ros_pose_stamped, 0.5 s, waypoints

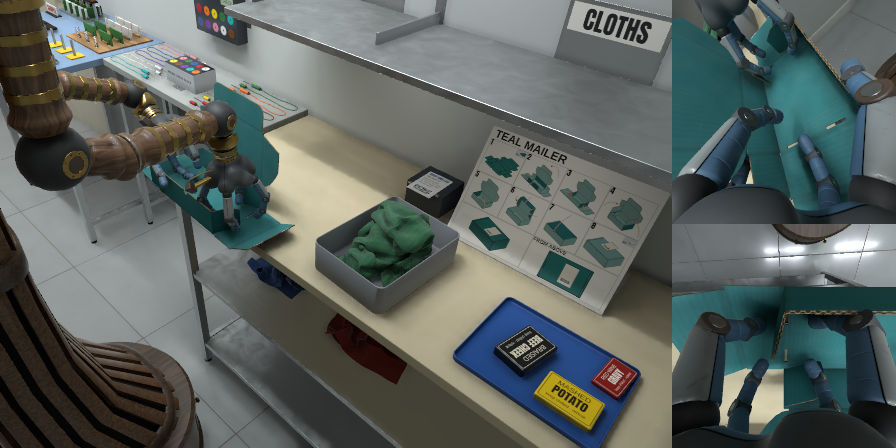R 470 -167 893, 10 0 -99, 73 68 8, 83, tips 0 -48 179, 58 0 179, 6 55 179, -49 0 179. L 496 57 923, 8 -86 -51, -100 -9 0, 168, tips 0 108 179, 15 0 179, -1 -80 180, -46 0 178. Base. Camera -185 -1101 1733, 59 53 -61, 69 -72 4
right_pose: {position: {x: 0.4704, y: -0.1673, z: 0.8930}, orientation: {x: 0.401, y: 0.915, z: 0.020, w: 0.048}}
right_gripper: {position: 0.0831}
right_thumb: {thumb_x: 0.0000, thumb_y: -0.0480, thumb_z: 0.1789}
right_index: {index_x: 0.0584, index_y: 0.0002, index_z: 0.1787}
right_middle: {middle_x: 0.0062, middle_y: 0.0547, middle_z: 0.1791}
right_ring: {ring_x: -0.0489, ring_y: -0.0002, ring_z: 0.1788}
left_pose: {position: {x: 0.4957, y: 0.0574, z: 0.9227}, orientation: {x: 0.641, y: -0.587, z: 0.365, w: 0.334}}
left_gripper: {position: 0.1684}
left_thumb: {thumb_x: 0.0000, thumb_y: 0.1084, thumb_z: 0.1793}
left_index: {index_x: 0.0149, index_y: 0.0000, index_z: 0.1791}
left_middle: {middle_x: -0.0009, middle_y: -0.0796, middle_z: 0.1802}
left_ring: {ring_x: -0.0457, ring_y: -0.0005, ring_z: 0.1781}
base: {forward: 0.0000, left: 0.0000, turn_left: 0.000}

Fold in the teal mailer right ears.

right_pose: {position: {x: 0.4693, y: -0.1669, z: 0.8928}, orientation: {x: 0.399, y: 0.915, z: 0.020, w: 0.049}}
right_gripper: {position: 0.0605}
right_thumb: {thumb_x: 0.0000, thumb_y: -0.0444, thumb_z: 0.1789}
right_index: {index_x: 0.0453, index_y: -0.0021, index_z: 0.1797}
right_middle: {middle_x: -0.0092, middle_y: 0.0345, middle_z: 0.1769}
right_ring: {ring_x: -0.0444, ring_y: -0.0002, ring_z: 0.1787}
left_pose: {position: {x: 0.4955, y: 0.0568, z: 0.9180}, orientation: {x: 0.642, y: -0.582, z: 0.370, w: 0.336}}
left_gripper: {position: 0.1530}
left_thumb: {thumb_x: 0.0000, thumb_y: 0.1027, thumb_z: 0.1814}
left_index: {index_x: 0.0147, index_y: 0.0000, index_z: 0.1785}
left_middle: {middle_x: -0.0013, middle_y: -0.0736, middle_z: 0.1802}
left_ring: {ring_x: -0.0629, ring_y: 0.0012, ring_z: 0.1803}
